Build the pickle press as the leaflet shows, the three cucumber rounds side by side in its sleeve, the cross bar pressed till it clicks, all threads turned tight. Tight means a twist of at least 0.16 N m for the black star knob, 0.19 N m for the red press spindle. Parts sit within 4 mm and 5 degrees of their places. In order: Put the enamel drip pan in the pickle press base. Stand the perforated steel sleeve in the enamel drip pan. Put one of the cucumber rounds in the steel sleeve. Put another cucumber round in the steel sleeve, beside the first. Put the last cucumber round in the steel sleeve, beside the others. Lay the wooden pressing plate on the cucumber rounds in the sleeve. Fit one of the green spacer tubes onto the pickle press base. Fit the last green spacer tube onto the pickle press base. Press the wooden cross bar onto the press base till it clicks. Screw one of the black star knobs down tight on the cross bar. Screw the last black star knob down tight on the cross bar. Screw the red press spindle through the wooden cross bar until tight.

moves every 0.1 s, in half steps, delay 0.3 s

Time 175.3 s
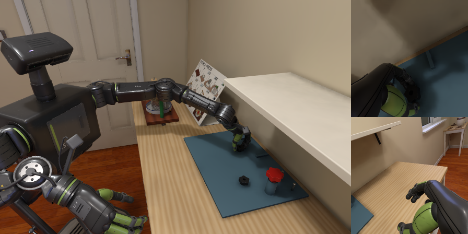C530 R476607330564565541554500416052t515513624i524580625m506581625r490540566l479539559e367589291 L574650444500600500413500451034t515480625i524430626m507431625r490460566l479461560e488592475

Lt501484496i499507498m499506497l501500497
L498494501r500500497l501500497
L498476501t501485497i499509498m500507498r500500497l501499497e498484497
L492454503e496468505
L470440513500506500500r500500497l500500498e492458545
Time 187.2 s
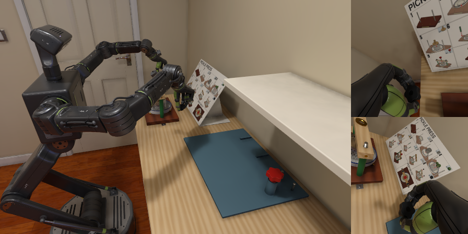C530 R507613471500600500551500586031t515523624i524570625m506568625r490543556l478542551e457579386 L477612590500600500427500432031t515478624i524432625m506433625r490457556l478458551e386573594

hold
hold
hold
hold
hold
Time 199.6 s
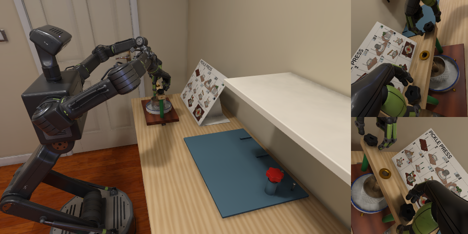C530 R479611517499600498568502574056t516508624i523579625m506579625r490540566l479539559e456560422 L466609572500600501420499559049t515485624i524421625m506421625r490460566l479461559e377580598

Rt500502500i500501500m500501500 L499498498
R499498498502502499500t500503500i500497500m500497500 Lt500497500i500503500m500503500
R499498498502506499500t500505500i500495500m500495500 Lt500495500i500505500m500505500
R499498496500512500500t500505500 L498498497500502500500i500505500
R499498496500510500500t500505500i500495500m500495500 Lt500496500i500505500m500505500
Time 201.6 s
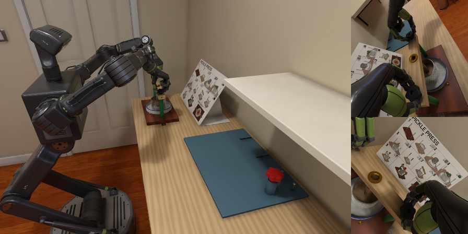C530 R479611517499600499586502551029t510523624i524566625m507568625r490540561l479539555e453555426 L466609572501600501448500586029t519477624i523431625m506434624r491460561l479461555e384580596

R499498496500522500500 L495498496500524500500t495472491r499499498l500500498
hold
Rt515533489r499501499l500501499 Lt493472491m500511496r499499499l500499499
hold
Rt513528492i497490497m498485495 L495496496t496477493i499515496m500509497r500499499
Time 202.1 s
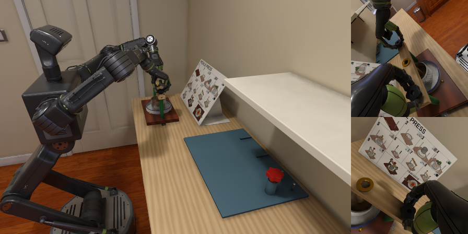C530 R479611517498600499596502529029t509523624i525565625m508569625r490541557l479540552e450552432 L466609572501600501471500596029t520477624i523431625m505435624r490460558l479460553e391580594

Rt505512498i499496499m499493498 Lt497490498i500507499m500504499
R498496494t499499500i500501500m500501500r501499500l500499501 L495494496t500501500i500499500m500499500r500501500l500501500
Rt499497500i500503500m500503500 Lt500503500i500497500m500497500r500501501
R498494494t499496500i500505500m500504500 L495492496t500505500i500496500m500495500
R498476494500502500500t501488499i500515500m500514499r500499502l501500502 L495476496t498513500i500487500m501484500r500500502l500500502
R501456487503502500500t504489500i499517500m499511500r499501505l501500503 L494456495498498501500t496510500i500489500m501482500r500499505l501500503
R515464455513504501500t505493500i499511500r499500505e502488447 L482458491492488503500t496506500m501489500
R533488418523508501500i499503500r500499504e512500399 L465476488487476506500t497501500i501499499m501498500r500501504l501501505
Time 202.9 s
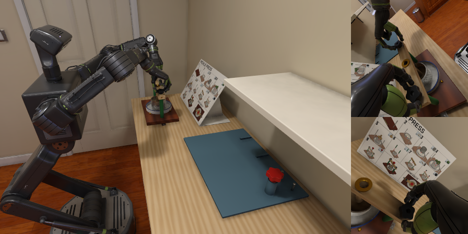C530 R480610516498600499596502528037t509519624i525570625m507573625r491540557l478540553e450552432 L466608572501600501472499596038t520481624i523427626m505430625r490460558l478460552e391580594

R541502398528510502500t502501500r500499503l500500502e517518374 L457488484484468509500r500501503
R542506393529510504500r500500502e511530368 L457492481483468507500r500500502l500500504
R544510391529510504500r500500502e501540368 L463494485483468507500r500500502
R542510393529510504500r500500502l500500502e491548375 L470496489481468508500
R544510391531510503500e481554379 L480496492481468508500
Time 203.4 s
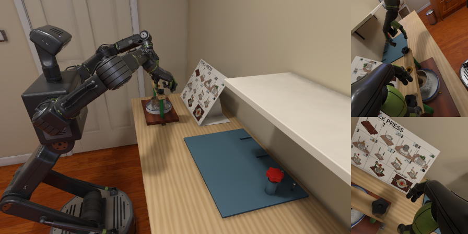C530 R487605499497599517597499522057t514511624i524583625m506583625r490539563l479539556e451552412 L458601569497599490454507589057t516489624i524418625m506418625r490460564l479461558e384579596

R543510394531510503500r500501501l500500502e473558387 L488494494483468507500r500500501
R544512391529512504500r500501501e466564395 L494494495483468507500t499499500
R543510390529510504500e459564407 L498496494482468505500
R544510391531510503500e451558415 L499496496482468505500
R542512393531512503500 L499496496481468508500
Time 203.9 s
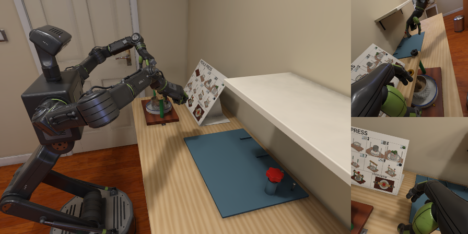C530 R499608471497589545599497512057t515511624i524583625m506583625r490540566l478539559e447565377 L452600566496596472429516568057t516489624i524418625m506418625r490460566l479461560e371584600

R542512395529510504500 L499496496481468508500
R540510399528510502500 L499496496483468507500
R533508414523510501500 L499496496483468507500
R524506437518506502500 L498496497483468507500
R513502466510504500500 L498496497483468507500
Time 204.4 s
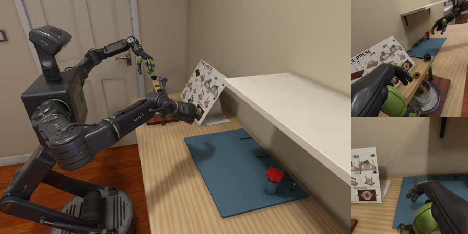C530 R511611444499573569600499502057t515511624i524583625m506583625r490540566l478539559e435582356 L453599564501589455411521540056t515489624i524418625m506418625r490460566l479461560e363587601

R504500488 L498498497483468507500
R497498500500500500500 L498498497483468507500
L500496497483468507500
L508496497483468507500
L516496499483468507500
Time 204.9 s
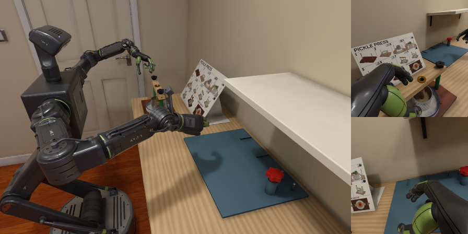C530 R516612432502565576600500498057t515511624i524583625m506583625r490540566l478539559e429588350 L453598563510581443402518507056t515488624i524418625m506418625r490460566l479461560e355590602

L524496500481468508500
L531496503481468508500
L537498504482468505500
L541498503485470506500e522484500
L536498502486474505500
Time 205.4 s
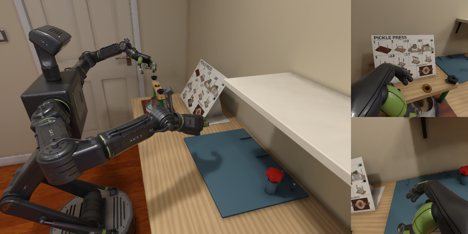C530 R516612432502564576600500498057t515511624i524583625m506583625r490540566l478539559e429588350 L458597562524572434404509475056t515488624i524418625m507418625r490460566l479461560e352591602

L527494503490480502500
L514498502494488502500
R497496500
hold
hold
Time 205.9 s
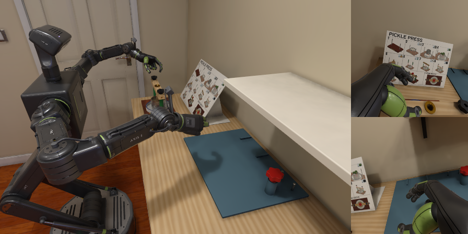C530 R516612433502565576600500498057t515511624i524583625m506583625r490540566l478539559e429588350 L468596563537564433412501453056t515488624i524418625m507418625r490460566l479461560e357588602

hold
hold
R498498501
R497498502 L497498500
hold
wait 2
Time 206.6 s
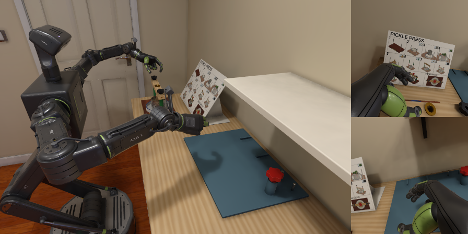C530 R516612433502564576600500498057t515511624i524583625m506583625r490540566l478539559e429588350 L469596564537564433412500452056t515488624i524418625m507418625r490460566l479461560e358588602

B501494506
B503481517
L499498496501500502500 B505466530
L502496486501500502500 B507455540
L504494485 B508450544
B507450543
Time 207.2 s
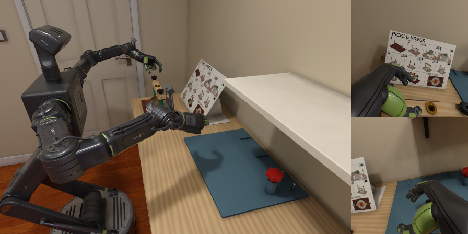C530 R517611435500565576600500500057t515511624i524583625m506583625r490540566l478539559e433588349 L467597564539564433414500450056t515488624i524418625m507418625r490460566l479461560e356588598

B506457538
B505470528
B503484515
hold
hold
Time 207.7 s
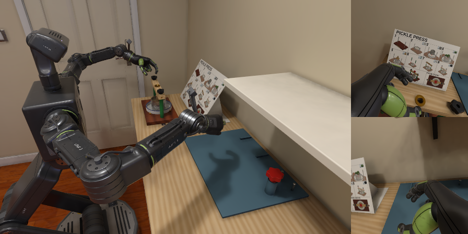C530 R532612433488564576599501515057t515511624i524583625m506583625r490540566l478539559e461588338 L463596553548565441422500437056t515488624i524418625m507418625r490460566l479461560e347588572

hold
hold
hold
hold
hold
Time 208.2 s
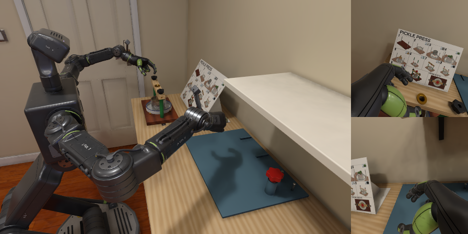C530 R534611436486565575598500518057t515511624i524583625m506583625r490540566l478539559e466588337 L461597554550564441424500435056t515488624i524418625m507418625r490460566l479461560e345588568

hold
R499498498t500499500i500501500m500501500
R511500485493502497500t500490500i500510500m500510500
R527504469485502493500
R544508455479504490500i500507500
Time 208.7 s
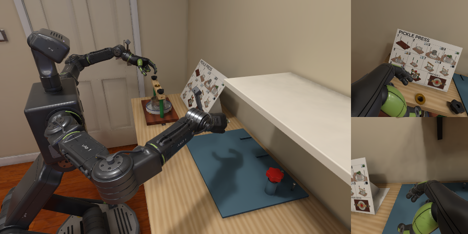C530 R534612435486564575598500518057t515511624i524583625m506583625r490540566l478539559e466588337 L462597553550564442424500435056t515488624i524418625m507418625r490460566l479461560e346588568

R554512445473506489500
R560514439471506486500
R563514437470506485500
R561514438468506486500e515488519
R561516438468506486500e517488520
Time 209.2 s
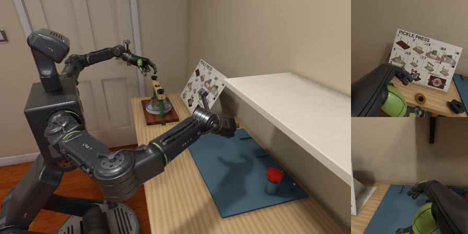C530 R544615425493576565599497515076t515502624i524592625m506592625r490540566l478539559e467587338 L462597553550564442424500435056t515488624i524418625m507418625r490460566l479461560e346588568

R563516437468506486500e519490523
R563516437468506486500e520494525
R563516437468506486500e522494528
R564516438468506486500e522496531
R561516440470506485500e522498531
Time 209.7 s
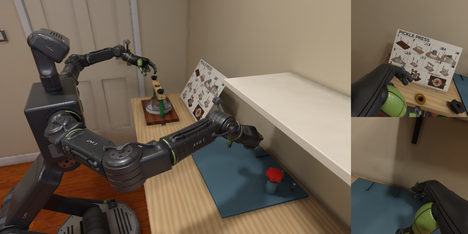C530 R563620407506592540598488513076t515501624i524592625m506592625r490540566l478539559e471585343 L462597553550564442424500435056t515488624i524418625m507418625r490460566l479461560e345588568

R556516444471506486500
R544512455478506489500
R532508468484504491500
R516502481491502494500
hold
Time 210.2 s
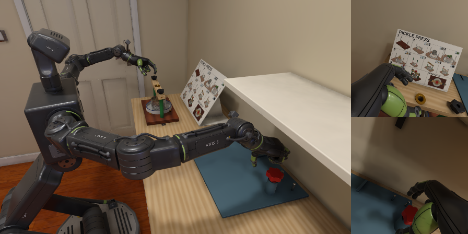C530 R582626388521597509597478513076t515501624i524592625m506592625r490540566l478539559e478585352 L462597553550564442424500435056t515488624i524418625m507418625r490460566l479461560e345588568

hold
hold
R494512499t500507500i500494500m500495500
R493526497
R495530496t500507500i500494500m500495500
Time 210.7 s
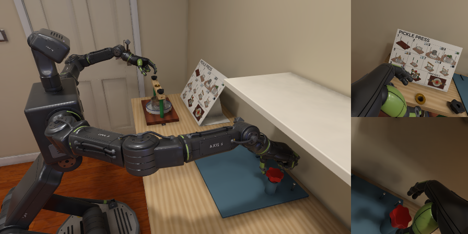C530 R586627385524597503596476513076t515501624i524592625m506592625r490540566l478539559e479585354 L462597553550564442424500435056t515488624i524418625m507418625r490460566l479461560e345588568

R497524500500500500500t500506500i500494500m500495500
R497514500t500505500i500495500m500495500
Rt500505500i500495500m500495500
Rt500504500i500495500m500495500
Rt500504500i500495500m500495500
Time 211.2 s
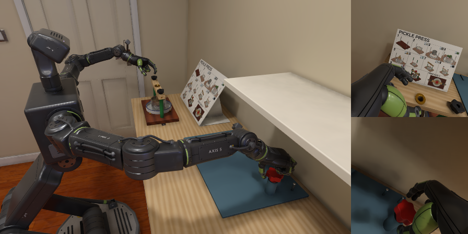C530 R585633384524597504596476513062t515509624i524585625m506587625r490540566l478539559e478587353 L462597553550564442424500435056t515488624i524418625m507418625r490460566l479461560e345588568

Rt500504500i500495500m500495500
Rt500503500i500499500m500499500
Rt501510499i499497500m500497499r500500498l501500498
Rt501517498i499494499m500494498r500500497
Rt501518498i499492499m500492498l501500497
R498494501t501518497i499490498m500491498r500500497
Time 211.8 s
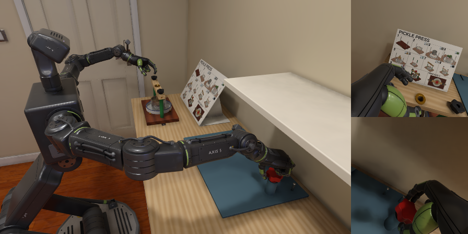C530 R585633384524597503596476513051t515513624i524578625m506580626r490540566l478539559e478587353 L462597553550564442424500435056t515488624i524418625m507418625r490460566l479461560e345588568

R497478500i499490499m500491498r500500497l500500498
R497458500r500500497l500500498
R492446499503500493500i500491499r500500497l500500498
R486442498504500488500
R482440495503500483500r500501497l500501498e478484469
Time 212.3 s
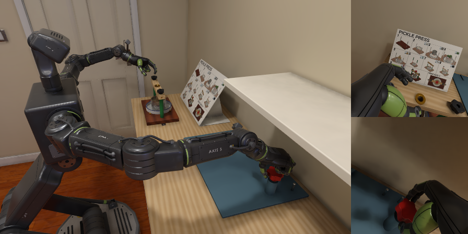C530 R585631384524597503596476513049t515515624i523578625m506579625r490540562l479540556e478587353 L462597553550564442424500435056t515488624i524418625m507418625r490460566l479461560e345588568

R478444496504500485500e472484466
R464464494501500492500
R452484494r499501498l500501498
R445490519500494500500
R443484552500486500500
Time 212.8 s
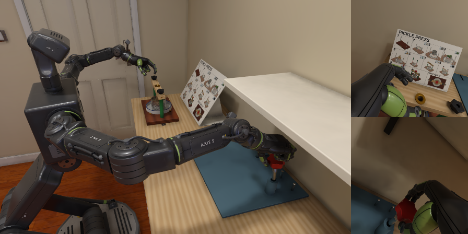C530 R581616384535593506593465512048t515515624i524577625m507579625r490541558l479541553e473583346 L462596553550564442424500435056t515488624i524418625m507418625r490460566l479461560e345588568

R448480580498482501500r500502499
R454478595498480504500
R457476599498478504500e514482520
R454478598498478501500e512476521
R455478597498478501500
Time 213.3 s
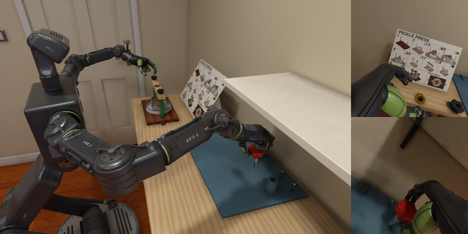C530 R567613396534594509591465522048t515515624i524577625m507579625r490542556l478541551e467584339 L462596553550564442424500435056t515488624i524418625m507418625r490460566l479461560e346588568

R455476597498478501500
R455476597500478503500
R455478597500478503500e519474538
R455478597498478501500
R455476597500480500500
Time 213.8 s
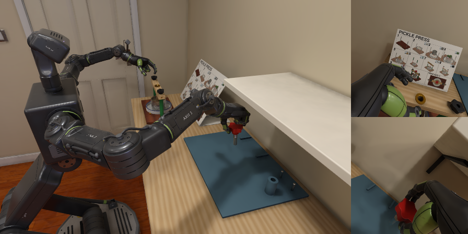C530 R555607423530594513585467541048t515515624i524577625m507579625r490543556l478541551e472579345 L462597553550564442424500435056t515488624i524418625m507418625r490460566l479461560e345588568

R456478594501480502500
R460480586500480503500e517478549
R467482572498484501500e514478544
R475486552500488500500e510486532
R486492525
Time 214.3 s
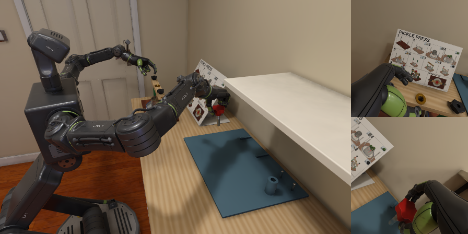C530 R542602452525595518575469559048t515515624i524577625m507579625r490543556l478541551e478571360 L462597554550564442424500435056t515488624i524418625m507418625r490460566l479461560e345588568

hold
hold
Rt502518497i498491499m500492499
hold
hold
